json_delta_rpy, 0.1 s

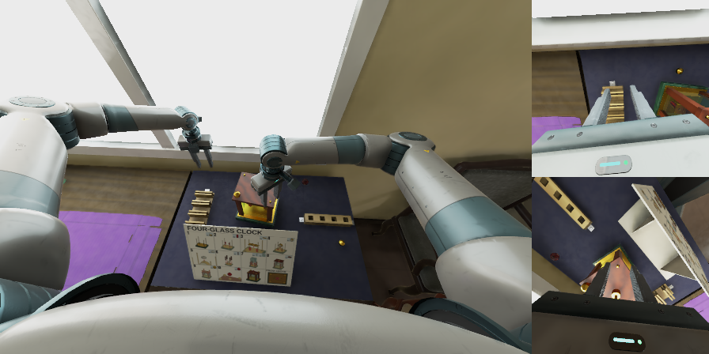R 458 11 1035, 0 1 -100, -63 77 1, 46. L 657 332 977, 0 0 -100, 11 -99 0, 46. Base. Camera 130 7 1635, 58 4 -81, 7 -100 0

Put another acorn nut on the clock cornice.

{"right": {"position": {"x": -3.8, "y": -20.1, "z": -10.1}, "rotation": {"roll": -0.4, "pitch": -0.1, "yaw": 5.9}}}
